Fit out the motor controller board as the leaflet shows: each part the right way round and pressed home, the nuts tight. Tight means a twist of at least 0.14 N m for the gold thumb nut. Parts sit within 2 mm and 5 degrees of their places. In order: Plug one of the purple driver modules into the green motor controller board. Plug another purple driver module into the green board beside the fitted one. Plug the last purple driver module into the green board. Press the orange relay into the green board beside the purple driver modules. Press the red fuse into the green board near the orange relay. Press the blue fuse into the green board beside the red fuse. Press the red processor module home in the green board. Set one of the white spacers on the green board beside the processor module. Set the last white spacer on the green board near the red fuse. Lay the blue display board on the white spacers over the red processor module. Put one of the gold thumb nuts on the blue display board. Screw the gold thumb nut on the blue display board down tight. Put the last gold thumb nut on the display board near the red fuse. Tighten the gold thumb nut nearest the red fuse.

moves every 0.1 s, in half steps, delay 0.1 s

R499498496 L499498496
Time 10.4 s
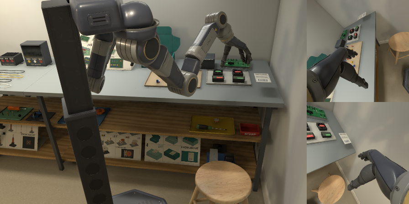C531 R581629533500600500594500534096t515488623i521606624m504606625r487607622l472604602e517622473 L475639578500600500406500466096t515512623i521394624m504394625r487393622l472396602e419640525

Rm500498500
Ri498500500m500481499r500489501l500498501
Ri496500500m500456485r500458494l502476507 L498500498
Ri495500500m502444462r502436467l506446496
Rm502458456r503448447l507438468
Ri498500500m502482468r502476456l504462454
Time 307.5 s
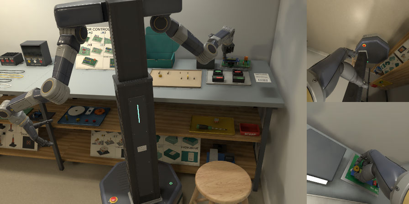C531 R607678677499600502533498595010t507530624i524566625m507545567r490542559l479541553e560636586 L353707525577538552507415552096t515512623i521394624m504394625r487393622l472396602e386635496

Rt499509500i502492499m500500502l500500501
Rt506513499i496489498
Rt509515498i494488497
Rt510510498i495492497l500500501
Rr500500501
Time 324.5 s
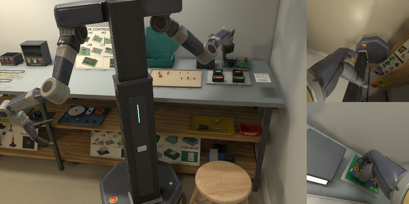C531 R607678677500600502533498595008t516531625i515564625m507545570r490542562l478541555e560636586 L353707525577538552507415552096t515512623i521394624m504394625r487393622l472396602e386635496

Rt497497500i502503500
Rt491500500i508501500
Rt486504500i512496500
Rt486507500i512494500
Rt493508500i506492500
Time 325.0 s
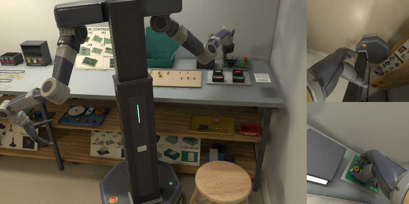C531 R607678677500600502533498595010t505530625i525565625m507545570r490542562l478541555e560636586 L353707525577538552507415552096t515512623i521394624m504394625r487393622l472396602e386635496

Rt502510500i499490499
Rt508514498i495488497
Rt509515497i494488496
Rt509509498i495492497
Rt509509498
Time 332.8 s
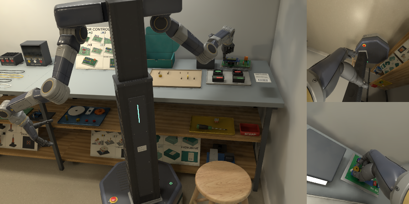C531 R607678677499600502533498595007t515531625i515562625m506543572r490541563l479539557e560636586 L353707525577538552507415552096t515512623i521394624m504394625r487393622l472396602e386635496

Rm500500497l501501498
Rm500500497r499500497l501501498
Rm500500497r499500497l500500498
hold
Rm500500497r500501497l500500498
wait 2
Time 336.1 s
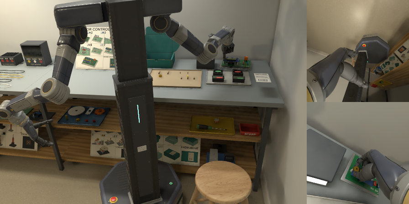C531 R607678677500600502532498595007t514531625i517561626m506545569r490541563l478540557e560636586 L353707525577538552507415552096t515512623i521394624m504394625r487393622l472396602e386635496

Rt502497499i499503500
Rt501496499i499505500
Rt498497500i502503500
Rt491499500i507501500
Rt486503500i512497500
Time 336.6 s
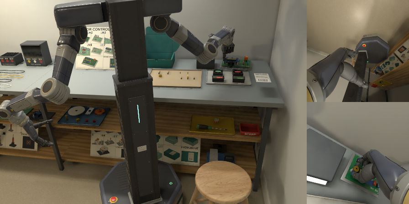C531 R607678677500600502533498595014t516527624i516566626m506545570r490541563l478540557e560636586 L353707525577538552507415552096t515512623i521394624m504394625r487393622l472396602e386635496

Rt486507500i513494500
Rt492508500i507493499
Rt502510500i500491499
Rt507514499i494488497
Rt510515498i494488497
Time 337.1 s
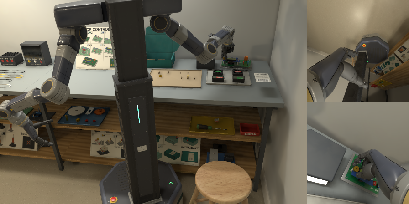C531 R607678677500600502533498595003t504533625i528557625m506545570r490541563l478540557e560636586 L353707525577538552507415552096t515512623i521394624m504394625r487393622l472396602e386635496

Rt509509498i495491497
Rt509509498i495492497
Rt510509497i495492496
Rt510510497i495492496
Rt511511497i495491496
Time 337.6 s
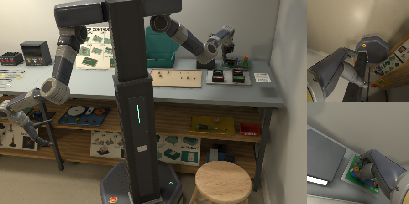C531 R607678677499600502532498595004t507533625i524558626m506545570r490541563l478540557e560635586 L353707525577538552507415552096t515512623i521394624m504394625r487393622l472396602e386635496

Rt510512496i495490496
Rt510513496i496489496
hold
Rt507514496i499488496
Rt503499499i498502500
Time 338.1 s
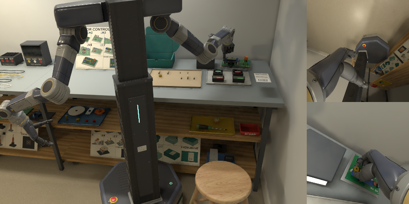C531 R607678677500600502532498595007t514531625i517561626m506545570r490541563l478540557e560635586 L353707525577538552507415552096t515512623i521394624m504394625r487393622l472396602e386635496

Rt502496499i498505500
Rt500496500
Rt494498500i504503500
Rt488501500i510499500
Rt486506500i514495500
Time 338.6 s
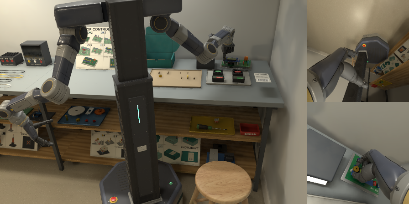C531 R607678677500600502533498595014t513527625i517566626m506545570r490541563l478540557e560636586 L353707525577538552507415552096t515512623i521394624m504394625r487393622l472396602e386635496

Rt490508500i511493500
Rt498509500i503492499
Rt505512498i496489497
Rt509515498i493487496
Rt510510498i495491497
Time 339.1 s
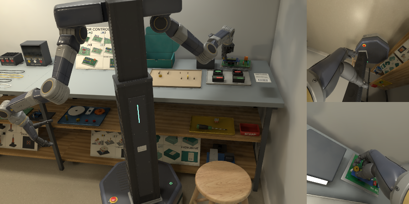C531 R607678677499600502533498595001t505535625i528557625m506545570r490541563l478540557e560636586 L353707525577538552507415552096t515512623i521394624m504394625r487393622l472396602e386635496

Ri495492497
hold
Rt510510497i495492496
Ri495491496
Rt511511496i495490496
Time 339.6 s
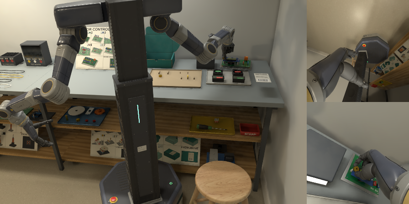C531 R607678677499600502532498595004t508533625i523559625m506545570r490541563l478540557e560636586 L353707525577538552507415552096t515512623i521394624m504394625r487393622l472396602e386635496

Rt510512496i495489496
Rt509513496
Rt508514496
Rt503500499i498501500
Rt502497499i499504500
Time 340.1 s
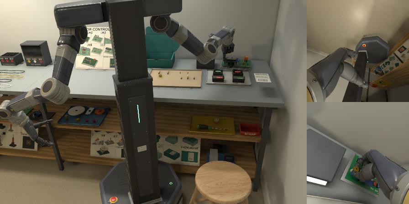C531 R607678677500600502532498595008t516531625i516561626m506545570r490541563l478540557e560635586 L353707525577538552507415552096t515512623i521394624m504394625r487393622l472396602e386635496

Rt501496500i499505500
Rt496497500i502503500
Rt490500500i508501500
Rt486504500i513496500
Rt487507500i512494500
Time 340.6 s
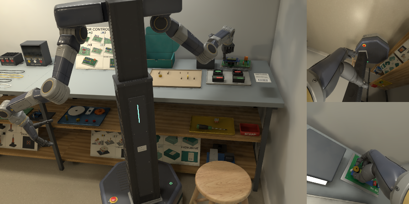C531 R607678677500600502533498595013t510527625i520565626m506545570r490541563l478540557e560635586 L353707525577538552507415552096t515512623i521394624m504394625r487393622l472396602e386635496

Rt494508500i506492499
Rt503511499i498490498
Rt508515498i494488497
Rt511512498
Ri495492497
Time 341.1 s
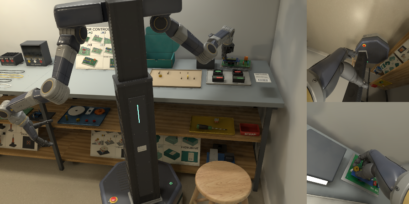C531 R607678677499600502533498595001t505535625i527556625m506545570r490541563l478540557e560636586 L353707525577538552507415552096t515512623i521394624m504394625r487393622l472396602e386635496

Rt509509498
Rt509510497i495492496
Rt510510497i495491496
Rt510511496i494491496
Rt510512496i495490496
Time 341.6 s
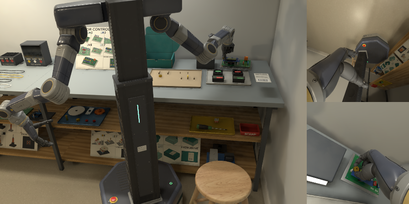C531 R607678677499600502532498595005t509532625i522559626m506545570r490541563l478540557e560636586 L353707525577538552507415552096t515512623i521394624m504394625r487393622l472396602e386635496

Rt510513496i496489496
hold
Rt504501500i498501500
Rt502498499i499503500
Rt501496499i499505500
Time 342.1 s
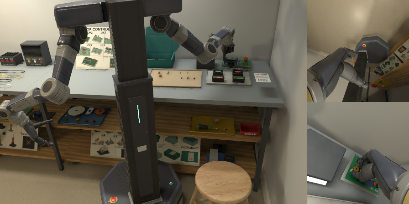C531 R607678677500600502533498595009t516530625i516562626m506545570r490541563l478540557e560636586 L353707525577538552507415552096t515512623i521394624m504394625r487393622l472396602e386635496

Rt499497499i501503499
Rt493498500i506502500
Rt487503500i511498500
Rt486506500i513494500
Rt491508500i509493500
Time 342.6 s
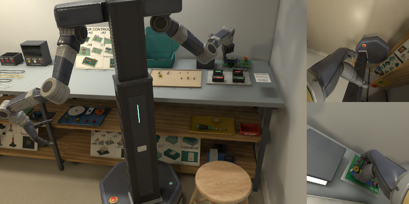C531 R607678677500600502533498595012t507528625i524565626m506545570r490541563l478540557e560635586 L353707525577538552507415552096t515512623i521394624m504394625r487393622l472396602e386635496

Rt499509500i501491499
Rt506513499i495488497
Rt509515498i493487496
Rt510509498i495491497
Ri495492497
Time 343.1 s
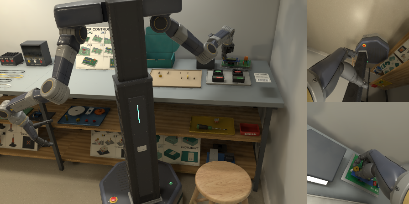C531 R607678677500600502533498595001t505535625i527556625m506545570r490541563l478540557e560636586 L353707525577538552507415552096t515512623i521394624m504394625r487393622l472396602e386635496

Rt510509498
Rt510510497i495492496
Rt510511497i494491496
Rt510512496
Rt510513496i495489496
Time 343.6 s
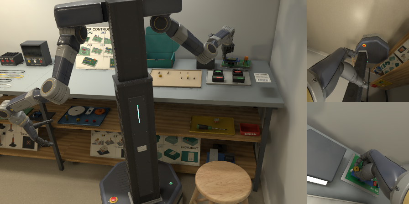C531 R607678677500600502532498595006t509532625i521560626m506545570r490541563l478540557e560635586 L353707525577538552507415552096t515512623i521394624m504394625r487393622l472396602e386635496

Rt509514496
Ri499488496
Rt503499499i499502500
Rt502496499i499505500
Rt501496499
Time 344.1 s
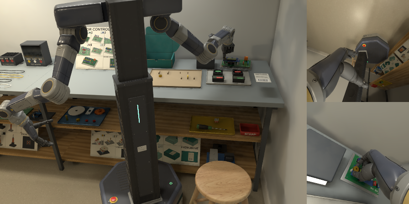C531 R607678677500600502533498595009t516530625i516563626m506545570r490541563l478540557e560635586 L353707525577538552507415552096t515512623i521394624m504394625r487393622l472396602e386635496

Rt495497500i503503500
Rt489501500i509499500
Rt485505500i513495500
Rt488507500i512494500
Rt496509500i504492499
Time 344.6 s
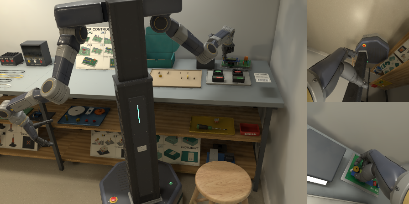C531 R607678677500600502533498595010t504529625i526563626m506545570r490541563l478540557e560636586 L353707525577538552507415552096t515512623i521394624m504394625r487393622l472396602e386635496

Rt504512499i497490498
Rt509515498i493487496
Rt511511498i495491497
hold
Ri495492497
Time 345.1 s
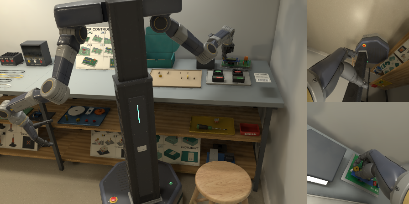C531 R607678677500600502533498595002t506534625i526557625m506545570r490541563l478540557e560636586 L353707525577538552507415552096t515512623i521394624m504394625r487393622l472396602e386635496

Rt510510497i495492496
Ri494491496
Rt511511496i495491496
Rt510512496i495490496
Rt510513496
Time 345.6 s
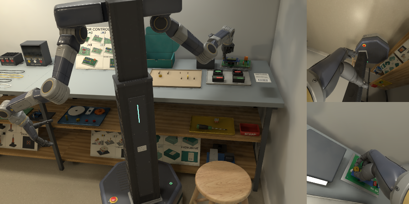C531 R607678677500600502532498595006t511531625i520560626m506545570r490541563l478540557e560636586 L353707525577538552507415552096t515512623i521394624m504394625r487393622l472396602e386635496

Rt508514496
Rt503500499i498501500
Rt501497499i498503500
Rt501496500i498505500
Rt498497500i501503500
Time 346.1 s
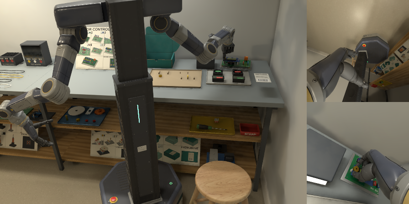C531 R607678677500600502533498595010t516529624i515564626m506545570r490541563l478540557e560635586 L353707525577538552507415552096t515512623i521394624m504394625r487393622l472396602e386635496

Rt492499500i507501500
Rt486503500i512497500
Rt486507500i513494500
Rt492508500i507493500
Rt501510499i500491498
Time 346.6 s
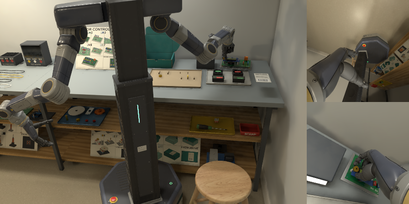C531 R607678677499600502533498595008t502530625i528562626m506545570r490541563l478540557e560636586 L353707525577538552507415552096t515512623i521394624m504394625r487393622l472396602e386635496

Rt508514498i495488497
Rt510515497i494488496
Rt509509499i495491498
Ri495492497
Rt509509498i495492496
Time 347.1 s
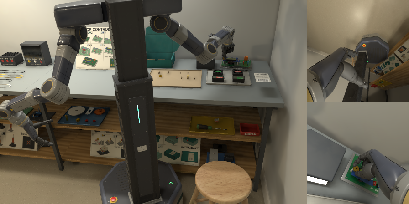C531 R607678677500600502533498595002t506534625i526557626m506545570r490541563l478540557e560636586 L353707525577538552507415552096t515512623i521394624m504394625r487393622l472396602e386635496

Rt510510497i495491496
Rt511511496i495491496
Rt511512496i495490496
Rt510513496i495489496
Rt509514496
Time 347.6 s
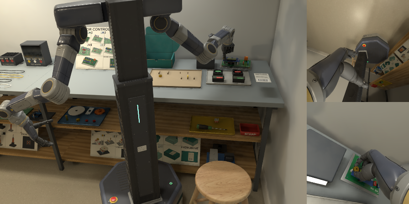C531 R607678677500600502532498595007t512531625i519560626m506545570r490541563l478540557e560636586 L353707525577538552507415552096t515512623i521394624m504394625r487393622l472396602e386635496

Ri499488496
Rt502499499i499502500
Rt501496499i499505500
Rt500496499i500505499
Rt494498500i505503500
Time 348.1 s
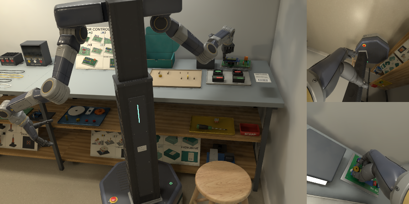C531 R607678677500600502533498595011t517529625i515564626m506545570r490541563l478540557e560635586 L353707525577538552507415552096t515512623i521394624m504394625r487393622l472396602e386635496

Rt488501500i510499500
Rt485506500i513495500
Rt490508500i510493500
Rt498509500i503492499
Rt505512499i496489498
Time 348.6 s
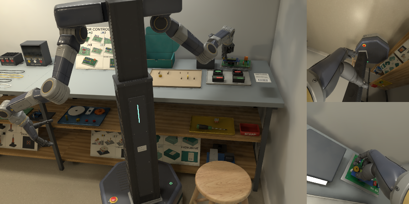C531 R607678677499600502533498595007t502531625i529561626m506545570r490541563l478540557e560636586 L353707525577538552507415552096t515512623i521394624m504394625r487393622l472396602e386635496

Rt509515498i494487496
Rt510510498i495491497
hold
Rt509509498i495492497
Rt510510497i495491496
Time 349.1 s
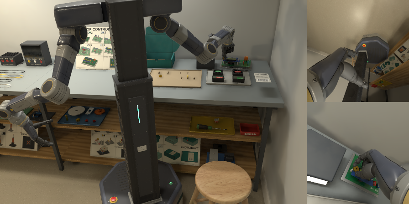C531 R607678677500600502533498595002t506534625i526557625m506545570r490541563l478540557e560636586 L353707525577538552507415552096t515512623i521394624m504394625r487393622l472396602e386635496

Ri494491496
Rt511511496i495491496
Rt510512496i495490496
Rt510513496
Rt508514496i498488496
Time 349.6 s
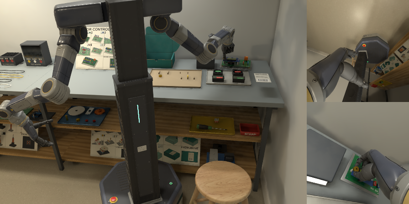C531 R607678677500600502532498595007t512531625i518561626m506545570r490541563l478540557e560636586 L353707525577538552507415552096t515512623i521394624m504394625r487393622l472396602e386635496

Rt503500500i498501500
Rt502497499i498504500
Rt501496500i499505500
Rt497497500i502503500
Rt490500500i508500500
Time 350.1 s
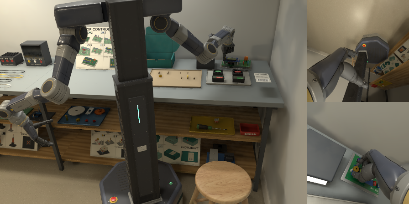C531 R607678677500600502533498595012t517528625i515565626m506545570r490541563l478540557e560636586 L353707525577538552507415552096t515512623i521394624m504394625r487393622l472396602e386635496

Rt486504500i513496500
Rt487507500i513494500
Rt494508499i506493499
Rt503511499i498490498
Rt508514498i493487497
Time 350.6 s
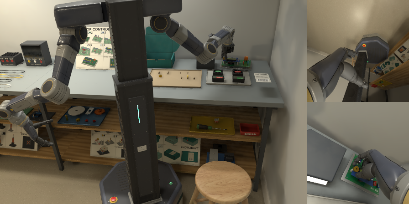C531 R607678677499600502533498595006t502531625i530559625m506545570r490541563l478540557e560636586 L353707525577538552507415552096t515512623i521394624m504394625r487393622l472396602e386635496

Rt511511498i494490497
hold
Ri496492496
Rt509510497i495492496
Rt510511497i495492496
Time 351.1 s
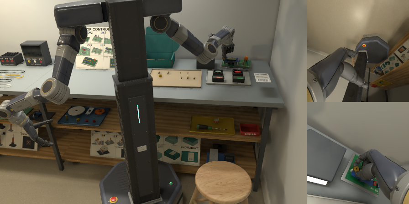C531 R607678677499600502532498595003t507533625i525557625m506545570r490541563l478540557e560636586 L353707525577538552507415552096t515512623i521394624m504394625r487393622l472396602e386635496

Rt511511496i495491496
Rt510512496i495490496
Rt510513496
hold
Rt504501499i498501500
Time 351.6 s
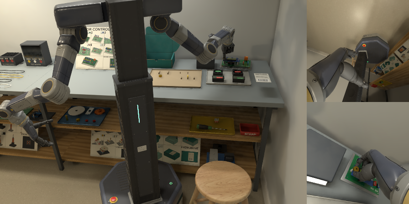C531 R607678677500600502532498595007t514531625i517561625m506545570r490541563l478540557e560636586 L353707525577538552507415552096t515512623i521394624m504394625r487393622l472396602e386635496

Rt502498499i498503500
Rt501496500i498505500
Rt499497500i500503500
Rt493499500i506502500
Rt487502500i511498500
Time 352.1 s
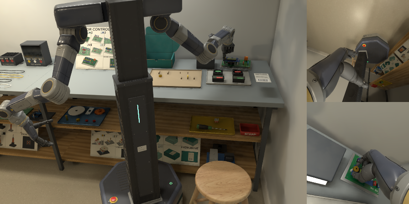C531 R607678677500600502533498595013t516527625i516566626m506545570r490541563l478540557e560635586 L353707525577538552507415552096t515512623i521394624m504394625r487393622l472396602e386635496

Rt485506500i513494500
Rt491507500i509493500
Rt500510500i502491499
Rt506513498i495488497
Rt509515498i493487496
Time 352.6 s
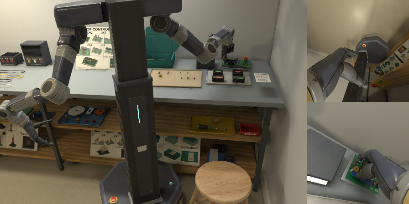C531 R607678677500600502533498595004t503532626i529557625m506545570r490541563l478540557e560636586 L353707525577538552507415552096t515512623i521394624m504394625r487393622l472396602e386635496

Rt509509498i494491497
Rt509509498i495492497
Rt510509498
Rt510510497i495492496
Rt510511497i495491496
